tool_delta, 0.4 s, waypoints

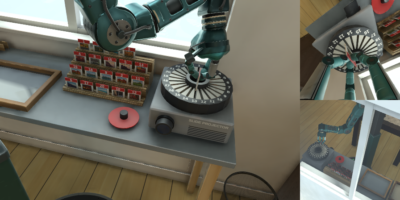R 174 381 593, 0 98 21, -29 -20 94, 0, tips 0 -6 151, 9 5 152, -6 3 150. Base. Camera 591, 4 63 77, 100 -7 0

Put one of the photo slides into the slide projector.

R502490551500498499524t500520486i471483477m525485479 B500500500
